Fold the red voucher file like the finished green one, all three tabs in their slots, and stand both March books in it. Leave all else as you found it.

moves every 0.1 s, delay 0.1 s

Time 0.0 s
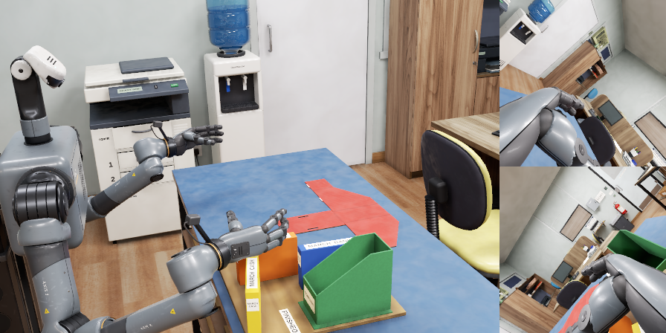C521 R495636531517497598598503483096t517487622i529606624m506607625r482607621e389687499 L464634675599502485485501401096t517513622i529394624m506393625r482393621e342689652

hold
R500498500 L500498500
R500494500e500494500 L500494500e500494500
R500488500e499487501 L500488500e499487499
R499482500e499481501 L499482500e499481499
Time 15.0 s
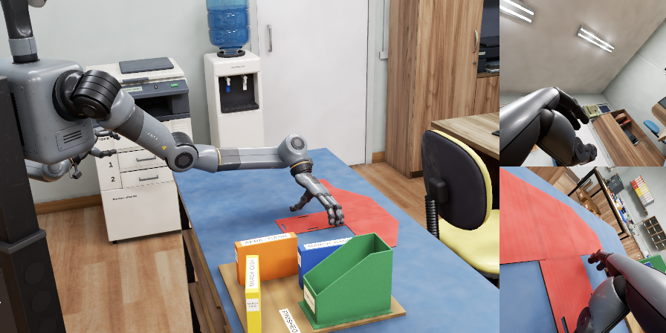C521 R536685619481595475573497432096t517463606i532630606m506631608r480631604e442627620 L372648712570534563475594477033t517478624i526429625m506428624r485428621e251622662

R500505500
R500505500
R500505500
R500505500
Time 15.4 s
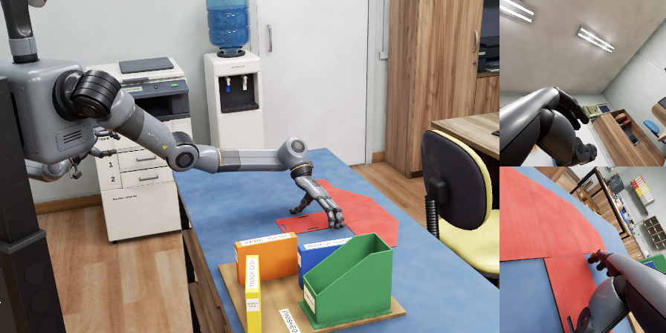C521 R536687619481595475573497432096t517463606i532630606m506631608r480631604e443626619 L372648712570534563475594477033t517478624i526429625m506428624r485428621e251622662

R500507500t501500500
R500500500
Rt502500500
hold
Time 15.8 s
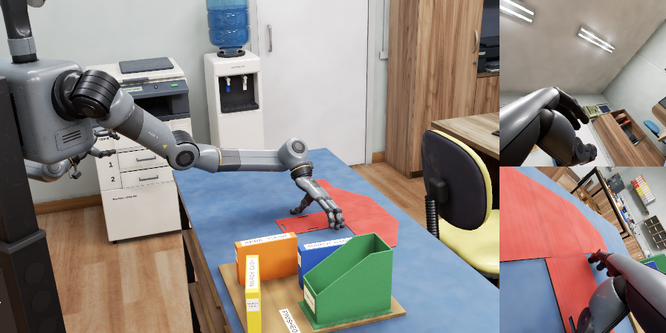C521 R536687619481595476573497432096t516463606i532630606m506631608r480631604e443626619 L372648712570534563475594477033t517478624i526429625m506428624r485428621e251622662

hold
hold
Rt502500500
R500501499500497500500
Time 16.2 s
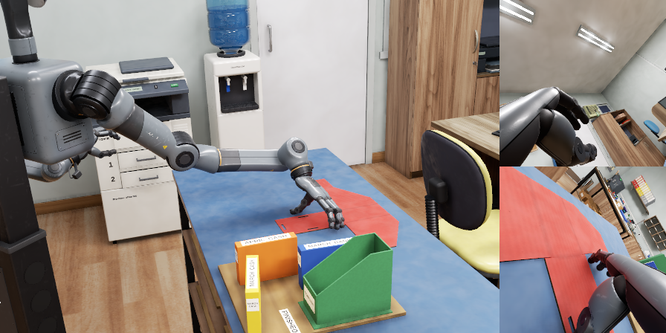C521 R536687619481595476573497432096t517463606i532630606m506631608r480631604e443626619 L372648712570534563475594477033t517478624i526429625m506428624r485428621e251622662

R499503498500490500500
R498504497499484500500
R496503495499483500500
R495503493500483500500t499500500
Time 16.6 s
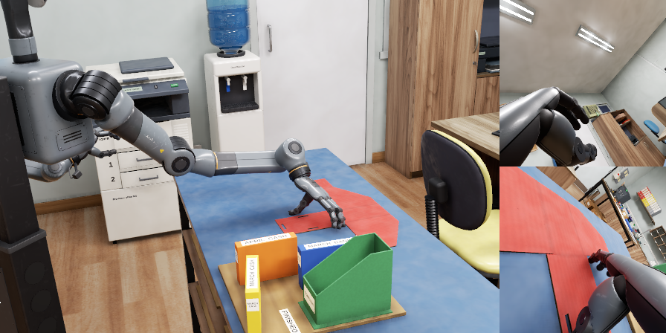C521 R536688619484595474581498442096t519463606i532630606m506631608r480631604e439630618 L372648712570534563475594477033t517478624i526429625m506428624r485428621e251622662

R494504492500482499500i500500501
R492504492499481499500t498500500
R490504494499481500500i500499501
R490504495499482500500
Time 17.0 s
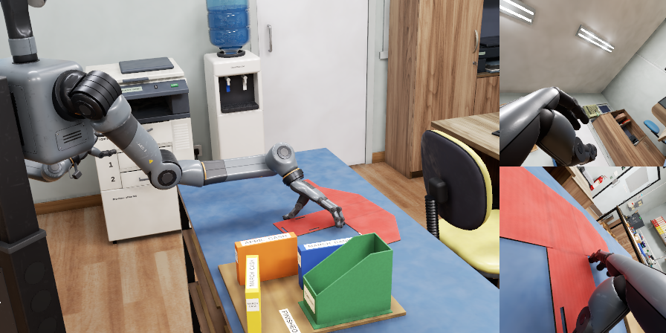C521 R534688616491595471594498465096t518463606i532631606m506631608r480631604e429638613 L372648712570534563475594477033t517478624i526429625m506428624r485428621e251622662

R490504496499483499500t499500500
R489504497500483499500i500498502
R488504498500482500500i500498502
R487504498499481500500i500497502
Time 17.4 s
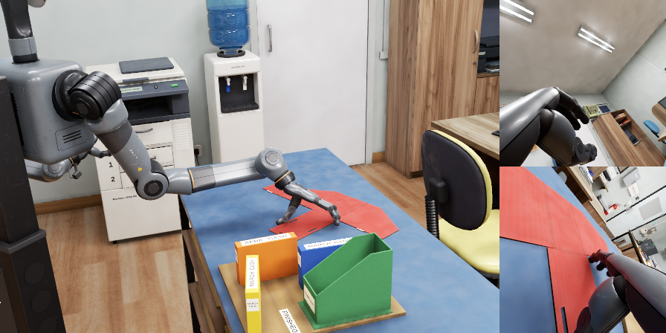C521 R530688614499595470599497490096t517463606i532631606m506631608r480631604e420643609 L372648712570534563475594477033t517478624i526429625m506428624r485428621e251622662

R487504499500481499500
R487505500500482500500
R487505500500483500500
R487505500500483500500
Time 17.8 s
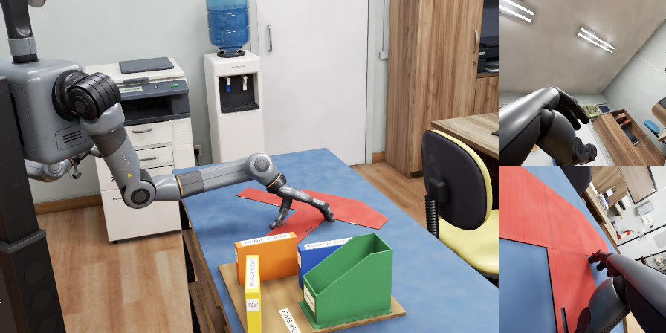C521 R525688614507595470599497516096t516463606i532630606m506631608r480631604e412646604 L372648712570534563475594477033t517478624i526429625m506428624r485428621e251622662

R486505500500482500500i500497502
R486505501500481500500t501500501
R486505500500481500500
R486505499500482500500
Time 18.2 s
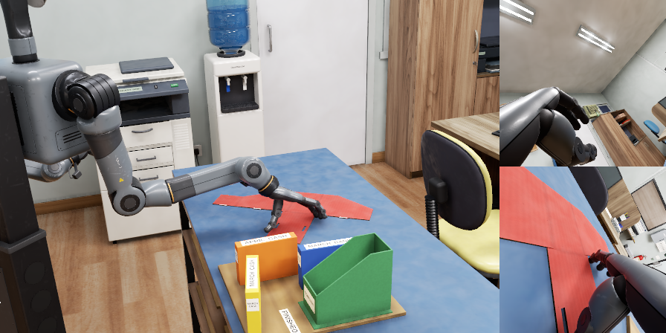C521 R520688615515595473591497541096t516463606i532630606m506631608r480631604e406648597 L372648712570534563475594477033t517478624i526429625m506428624r485428621e251622662

R487505497500483500500t502500500
R488505496500482500500
R487505496501482500500
R487505496501482500500
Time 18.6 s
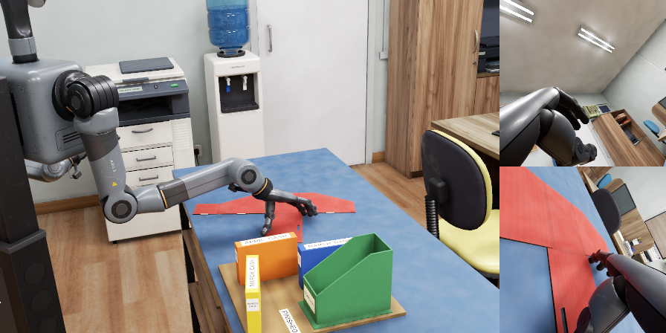C521 R515688615522595477578498563096t517463606i532630606m506631608r480631604e403649587 L372648712570534563475594477033t517478624i526429625m506428624r485428621e251622662

R487505497500482500500
R487505497500482500500
R486505498501482500500
R486505499501482501500
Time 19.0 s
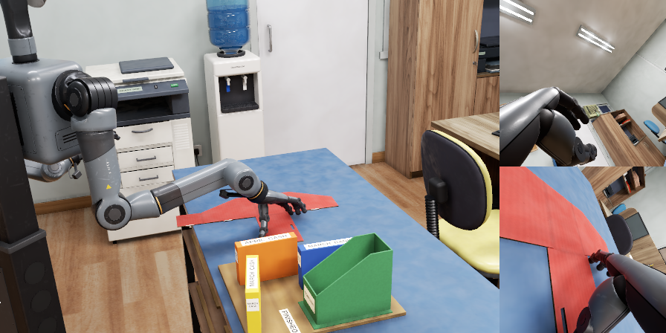C521 R510688614527595483559498581096t517463606i532630606m506631608r480631604e401649576 L372648712570534563475594477033t517478624i526429625m506428624r485428621e251622662

R486505500500481501500
R485505500500481500500
R485505500501482500500
R486505500500483501500
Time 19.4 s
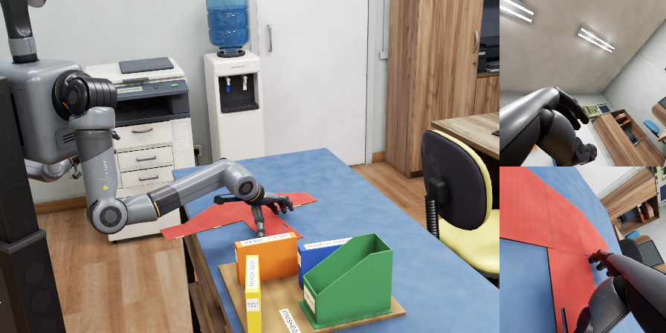C521 R504688615530595491536497593096t517463606i532630606m506631608r480631604e401646566 L372648712570534563475594477033t517478624i526429625m506428624r485428621e251622662

R486505501500482501500
R485504502500481501500t503500501
R484504503500481501500i500497502
R484505504500482501500t503500500
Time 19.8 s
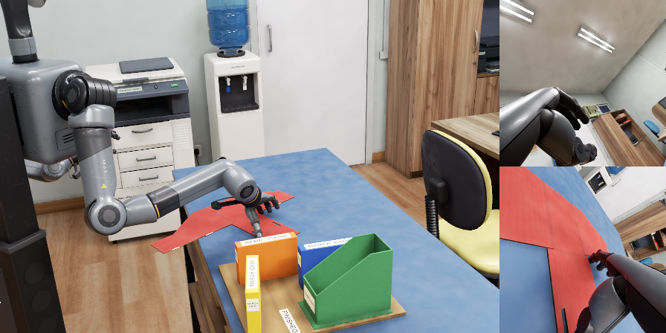C521 R498688615531595499510498599096t516463606i532630606m506631608r480631604e403643557 L372648712570534563475594477033t517478624i526429625m506428624r485428621e251622662

R485505505500483501500
R485504506500483500500
R485504506500482500500
R485504507500481501500
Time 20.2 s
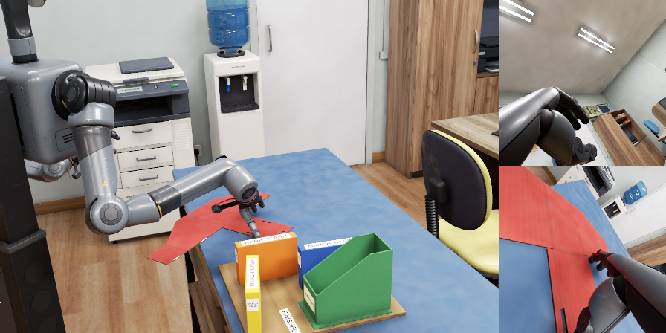C521 R492688618531595507485498599096t517463606i532630606m506631608r480631604e405641552 L372648712570534563475594478033t517478624i526429625m506428624r485428621e251622662

R484504508500481501500
R485504508500481501500
R486504508500482501500
R486504510500483500500
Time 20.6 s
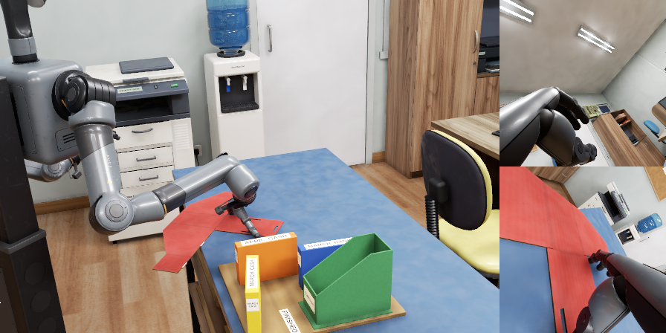C521 R485688621527595515459498591096t518463606i532630606m506631608r480631604e410638549 L372648712570534563475594478033t517478624i526429625m506428624r485428621e251622662

R486504511500483500500t500501501
R489504508500486501500
R495504504500492501500
R498504502
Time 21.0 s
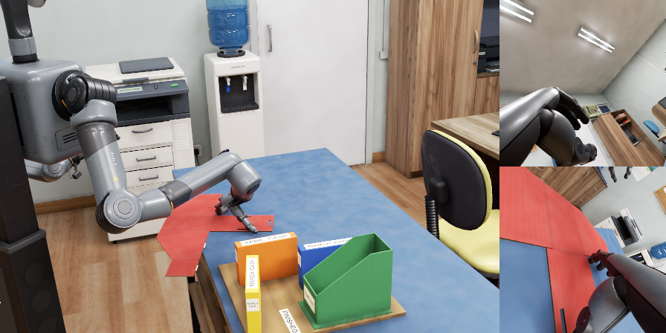C521 R480688624523595521440497580096t518463606i532629606m506631608r480631604e414637549 L372648712570534563475594477033t517478624i526429625m506428624r485428621e251622662

Rt500501501
Rt499501501
R500496501 L495498510495494503500
R500483501i500499501 L485493527486482508500
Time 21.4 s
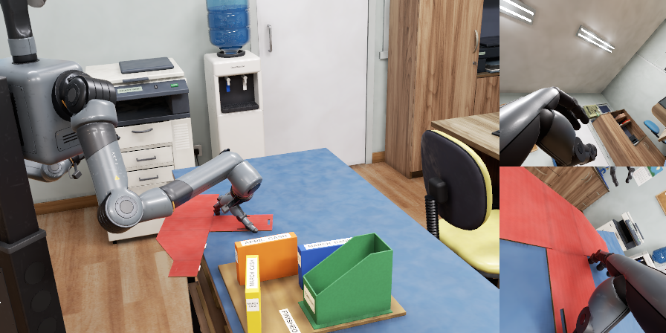C521 R480687625522595521438497578096t517463606i532629607m506631608r480631604e415637549 L372648712569535563474594476033t517478624i526429625m506428624r485428621e251622662

R502476502501503499500t500506504i499496504m500494505r501495505 L478494533480477512500
R503480503502508498500t500508508i499491508m500488510r501489509 L477503526479480513500
R504487506503512497500t500511509i499489509m500488510r501489509 L478511518479485512500
R505492509504514496500t500513508i499488509m500487509r501488509 L480519511477489512500e521512464
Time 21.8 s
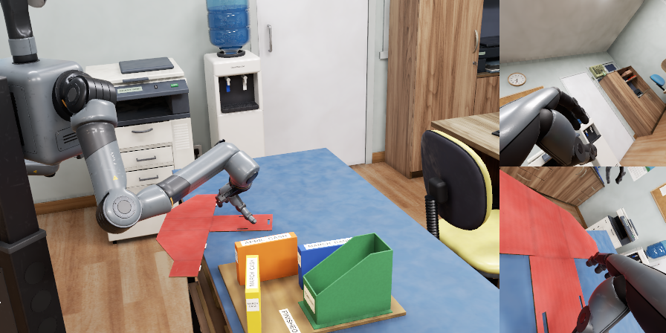C521 R481679626526594521444497583096t517470613i531622613m506623615r480623610e414636548 L362649724542564565472577443033t517478624i526429625m506428624r485428621e255627641

R506496511505516495500t500511505i499487508m500487508r501489508 L482526504475492512500e505503497
R506498513507520493500i499486507m500487506r501488507e469511512 L485534493473496512500e491497517
R506499516510524491500i499486505m500487503r501487504e461513517 L488538482471501510500e486492524
R504495517514524490500t500502501i499489503m500488501r501487502e462506510 L496534472472506505500e485490523
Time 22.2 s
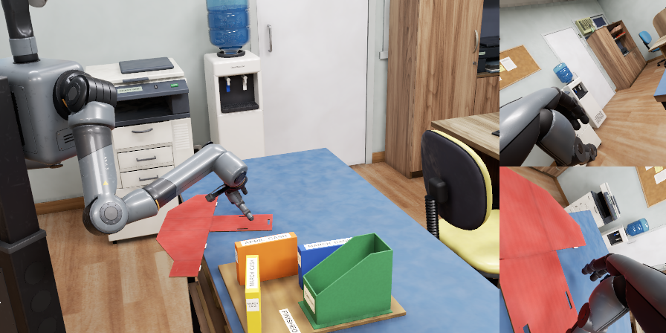C521 R484677631539590520469492595096t517482620i529606623m506607624r482609620e404640551 L354662722525589538468544416033t517478624i526429625m506428624r485428621e258629636

R503489518516523489500t499504502i499492501m500488500r501489500e466499501 L506527467475510500500e486488521
R501483518519520487500t499505503i499490500m500488500r501488500e468496497 L516516467481512492500e488489515
R497476519522517486500t500510503i499490499m500488500r501488500e469495498 L525504470487513485500
R492471519523513487500t500512502i499490499m500488500r501487500e472494498 L531491475494513478500
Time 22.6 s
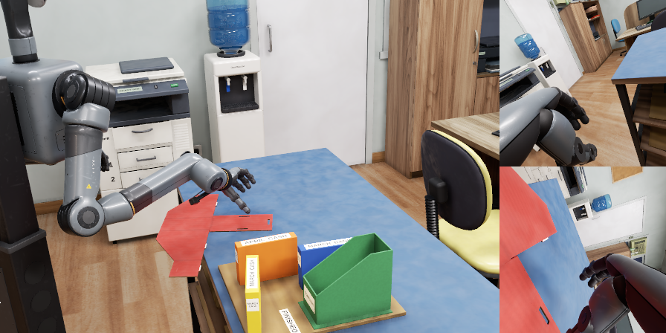C521 R486671639560576526497470595088t517487622i528592625m506591625r483593621e390641553 L359672708533594503455518412033t517478624i526429625m506428624r485428621e252625644

R487469518523510488500t500511501i499489500m500488500r501488500e474494501 L533480481501512472500
R483472517524508491500t500513500i499487500m500488500r501488500 L530473489509509471500
R479476516525506495500t500513500i499488500m500493500r501489500 L524469497518505474500
R477481515524504500500t500513500i500495500m500495500r500495500 L516469505526501480500
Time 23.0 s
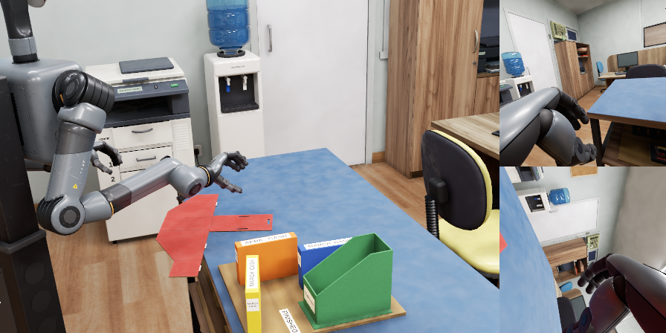C521 R480657647574554539504438578057t517503623i526577625m506576625r485577621e378639553 L373663701566575500452542423033t517478624i526429625m506428624r485428621e253625639

R476487513524502504500t500513500i500496500m500497500r500497500 L508471510532497485500
R474491512525502508500t500512500i500498500 L501477513534493490500
R473495511527502510500t500505500i500496500m500497500e508493483 L496484513534490494500
R475497509527502510500t501520496i499488497m500493498 L491490514533487497500e549502465
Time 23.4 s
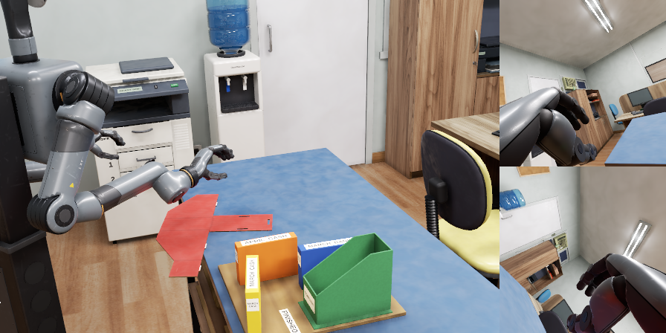C521 R469651653573543554514414550038t517518623i526572625m506572625r485573621e375635549 L376651706577554535467580450033t517478624i526429625m506428624r485428621e272631616

R478499506525501510500t500502500i500501500m500500499 L489495514531486498500e536502481
R487499503516501506500t500500501i500504501m500502501 L492499509520490499500e520502492
Rm500504501 L496500504
R499500501
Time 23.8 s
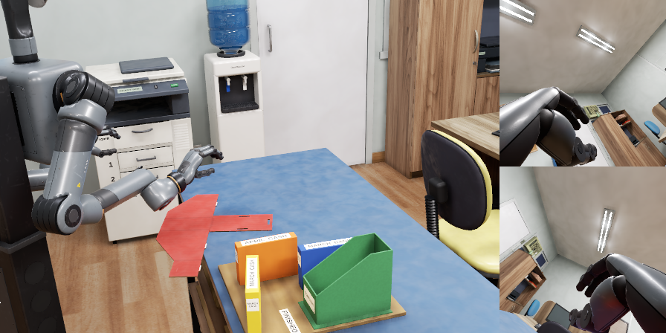C521 R461650655569534563525406523031t517523623i526571625m506571624r485572621e379634544 L372648712570534563475594477033t517478624i526429625m506428624r485428621e288632606

L500500500500500500500
hold
hold
B500500494
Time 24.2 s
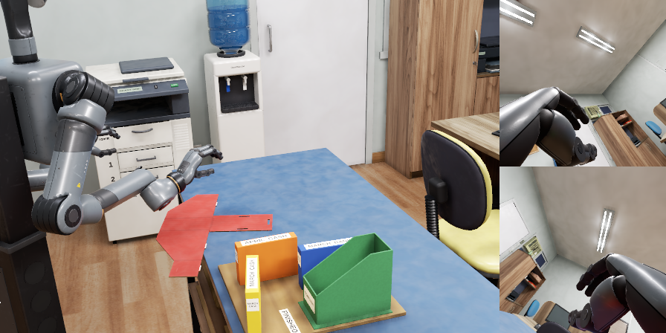C521 R461650656569534563525406523033t517522624i526571625m506572624r485572621e379634544 L372648712570534563475594478033t517478624i526429625m506428624r485428621e288632606

B500500484
B500500470
R500500499 B500500457
R501500498 B501500447
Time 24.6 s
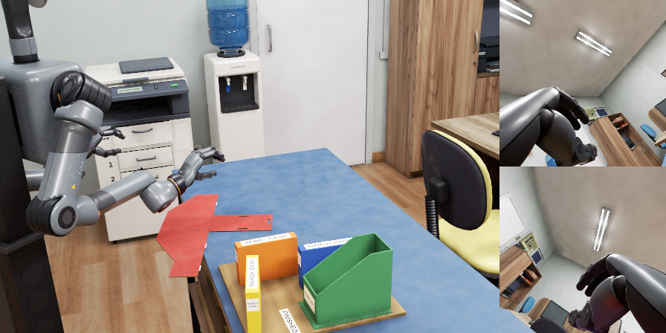C521 R464650649573534559526406522033t517522624i526571625m506572624r485572621e377634543 L378648710574534559473594479033t517478624i526429625m506428624r485428621e288632608

L501500500 B501500438
L501500500 B501500432
B500500426
L500500499 B500500424
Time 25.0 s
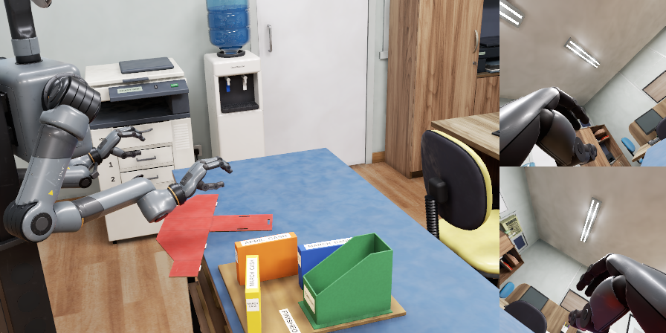C521 R470650625583534544530406516033t517522624i526571625m506572624r485572621e365634538 L398648701583534544470594485033t517478624i526429625m506428624r485428621e290632618

B501500422
B501500424
R500500500 B500500428
B500500434
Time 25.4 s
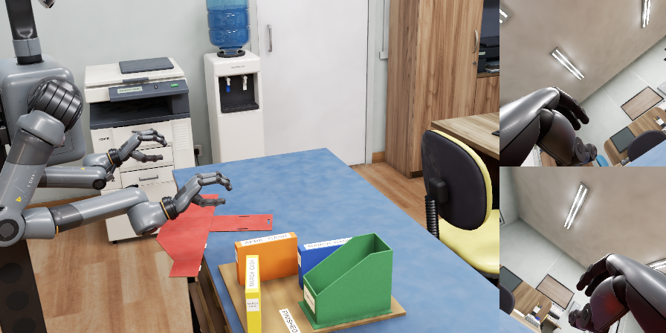C521 R472650595591534524533406509033t517522624i526571625m506572624r485572621e350634534 L419648686591534523467594492033t517478624i526429625m506428624r485428621e295632630

B501500441
B501500450
R501500501 L500500501 B500500461
B500500474
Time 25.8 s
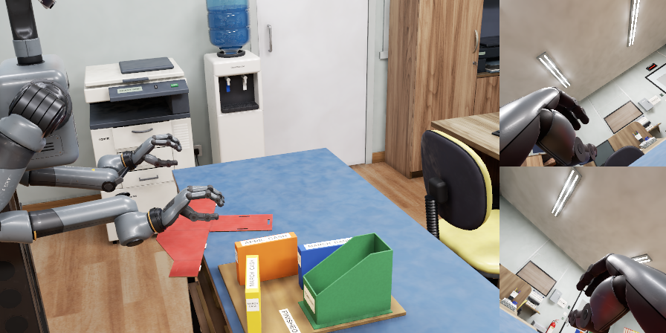C521 R468650573594534508534406503033t517522624i526571625m506572624r485572621e337634534 L432648672594534507466594498033t517478624i526429625m506428624r485428621e300632638

R500500501 L499500501 B500500487
R500500502 L499500501
hold
hold
